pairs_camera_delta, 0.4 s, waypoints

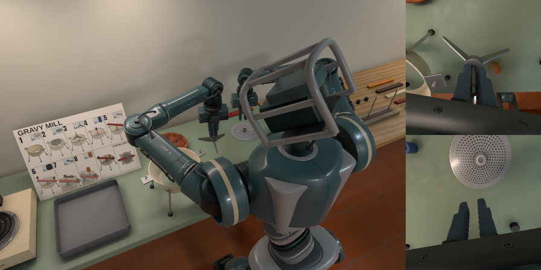R 185 -83 1300, 3 76 65, 99 -9 6, 15. L 42 -10 1123, 4 75 66, 99 -14 10, 10. Base. Camera 925, -4 -76 -65

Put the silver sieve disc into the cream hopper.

R: position x=+28 y=+8 z=+61 rotation rx=-0.7 ry=-13.1 rz=-11.6 grip=+29 | L: position x=+0 y=+0 z=-1 grip=-3 | base forward=+0 left=+0 turn_left=+0.0
